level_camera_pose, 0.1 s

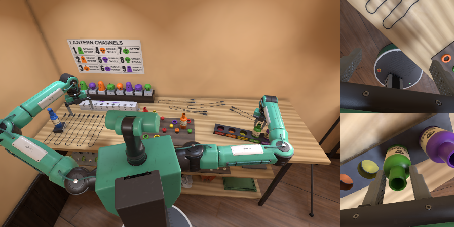R 581 883 880, -1 100 -1, 81 0 -59, 38. L -564 707 868, 0 100 0, 87 0 50, 110. Base. Camera 1010, -2 65 76, 100 2 0
R645721470499600499581500441038 L359677467500600500587500550110 B500500500

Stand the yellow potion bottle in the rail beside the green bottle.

R645719470500600499581500441038
